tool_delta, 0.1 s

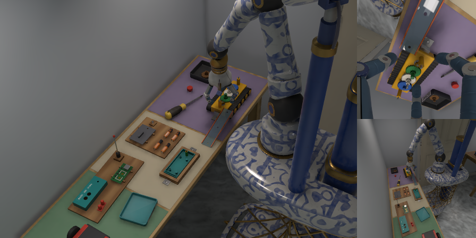R 98 1221 1346, 7 99 10, -81 0 58, 73, tips 0 -45 146, 39 23 146, -39 22 147. Base. Camera 2102, -4 70 71, 100 6 0

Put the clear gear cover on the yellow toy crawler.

R554489502499493496501t500500500i501500500m500500500 B500500500
